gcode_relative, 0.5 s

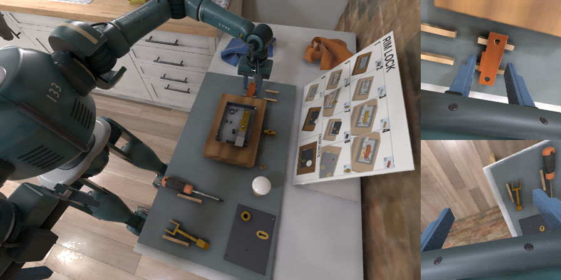R 329 -145 296, 0 1 -100, 0 100 1, 110. L 437 502 50, -1 2 -100, -99 -17 0, 40. Base. Camera 577 -42 656, -27 39 -88, 89 44 -7

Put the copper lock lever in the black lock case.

T2 G91 G1 X-0.1 Y0.2 Z-11.0
